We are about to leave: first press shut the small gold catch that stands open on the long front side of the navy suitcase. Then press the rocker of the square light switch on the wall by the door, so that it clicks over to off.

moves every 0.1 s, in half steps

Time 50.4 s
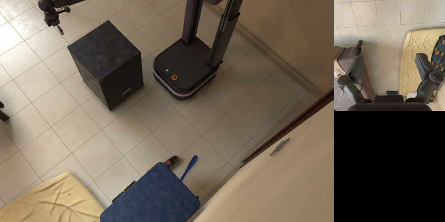C567 R359827508500600500566500425070e382778519

hold
R508500482496504498500
R518500456490510496500
R530498432486516494500
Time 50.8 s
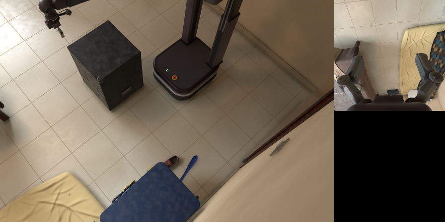C567 R361827502502600495562495422070e383778516

R537496414482520490500
R543494406480522488500
R547494406480522486500
R549492406480522484500
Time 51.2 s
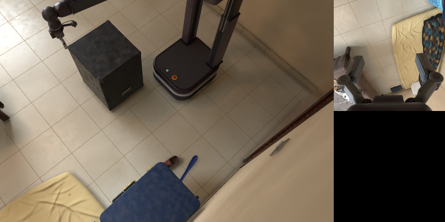C567 R371826481509598480547478415070e388778505

R549490408480522484500
R551488410482522482500
R555484410482522480500
R557482410484522478500
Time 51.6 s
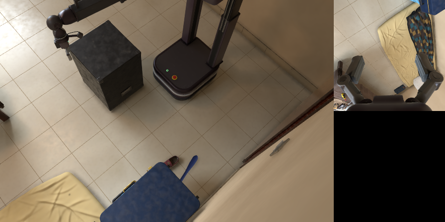C567 R383823461517592465528461412070e395778494

R559482412486522476500
R560480416486522474500
R562478418486520474500
R562476422488518472500
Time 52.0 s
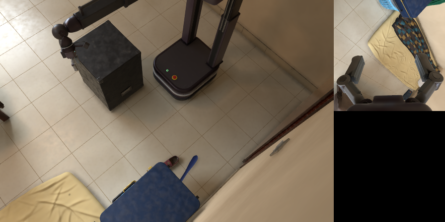C567 R396819442528584453506449414070e402778482

R566476420488518470500
R566474424490518470500
R566472428492518470500
R564470430492516468500
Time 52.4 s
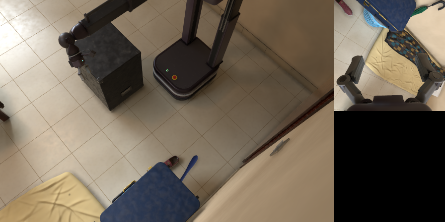C567 R411813425539572443482445418070e410778471

R566470432494516468500
R566470434496514468500
R566470438496512466500
R566468442496512466500
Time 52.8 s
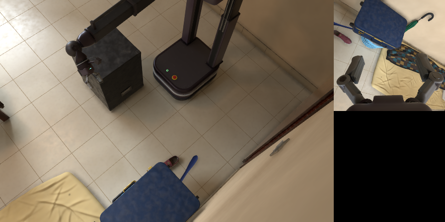C567 R426807411549559436460450423070e419778461

R564468446498512466500
R566466446500510466500
R566466448500508464500
R566466450500508464500
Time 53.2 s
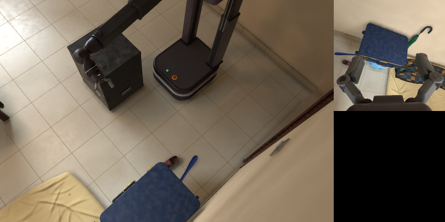C567 R440800399558545432443463427070e428778452

R562466454502508464500
R562464456504506464500
R562464458504504464500
R562464460504504464500
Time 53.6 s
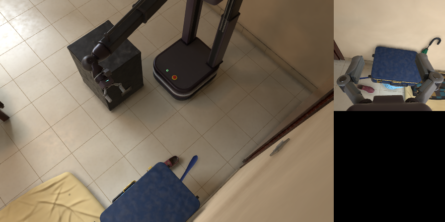C567 R454793389565530430432483429070e437778444

R562464462506502466500
R552470468506502470500
R536476478504502478500
R518488490500500486500
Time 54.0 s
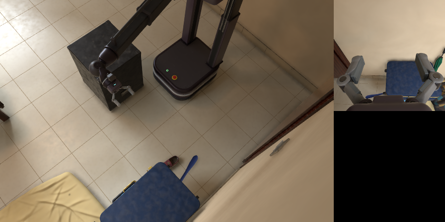C567 R464787383569519430429499430070e445778438

R508494496
hold
hold
hold
R498502500
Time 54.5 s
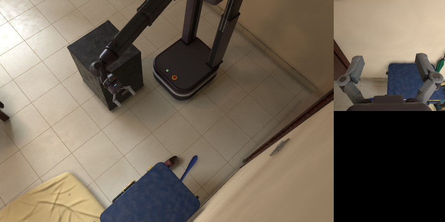C567 R464787383570517430429500429070e445779437

R500506500
R500512500e500512500
R500520500e500520500
R500528500e500526500
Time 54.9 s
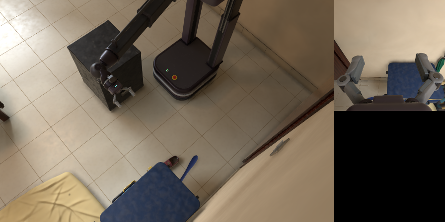C567 R464790383570518430429500429070e445781437

R500534500e500532500
R500538500e500538500
R500544500e500540500
R500550500e500544500
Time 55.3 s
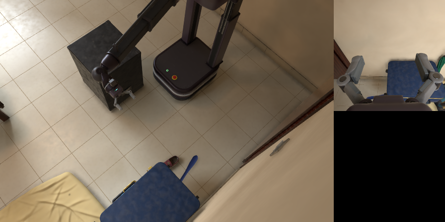C567 R464799383569518430429500429070e445789437

R500554500e500544500
R500554500e500544500
R500552500e500544500
R500552500e500542500
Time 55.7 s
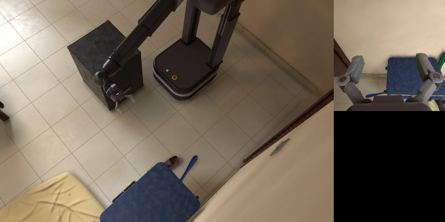C567 R464810383569519431429500429070e445799437

R500550500e500544500
R500550500e500542500
R500550500e500544500
R500550500e500542500
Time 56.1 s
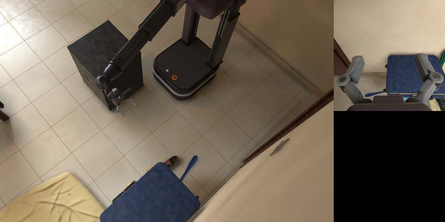C567 R464820383569520431429500429070e445809437

R500550500e500544500
R500550500e500544500
R500550500e500544500
R500550500e500542500
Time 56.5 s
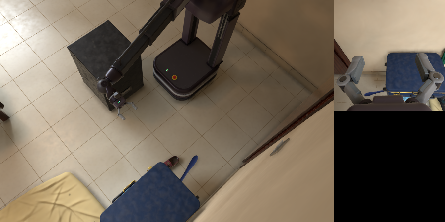C567 R464830383569520431429500429070e446819437

R500548500e500542500
R500548500e500542500
R500550500e500544500
R500552500e500544500
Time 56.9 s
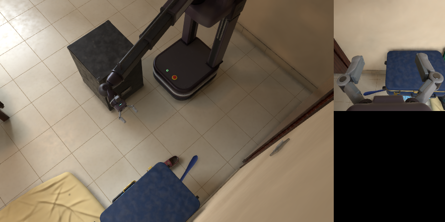C567 R464840383569520431429500429070e446829437

R500552500e500542500
R500548502e500542500
R500548502e500544502
R498548500e500544500
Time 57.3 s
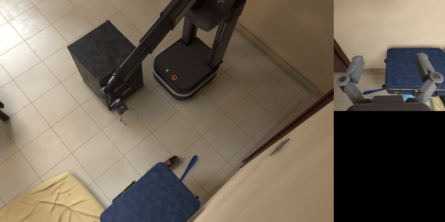C567 R464850383569519431429500429070e446839437

R500552498e500542498
R500552500e500544500
R500548500e500544500
R500550500e500544500
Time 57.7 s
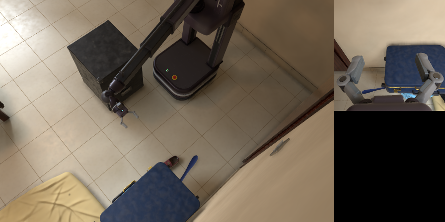C567 R464860383569519431429500429070e445849437

R500550500e500544500
R500550500e500542500
R500548500e500544500
R500548500e500544500
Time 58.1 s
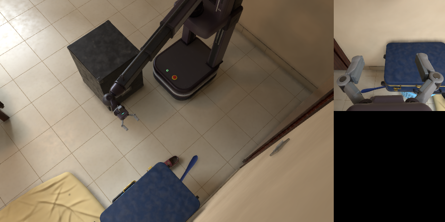C567 R464870383569519431429500429070e445859437

R500550500e500544500
R500550500e500544500
R500548500e500542500
R500546500e500544500
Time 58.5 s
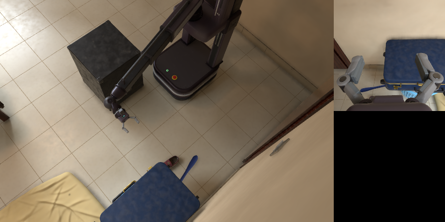C567 R464880383569519431429500429070e445869437

R500538500e500542502
R500530500e500536502
R500522500e500524500
R500514500e500514500
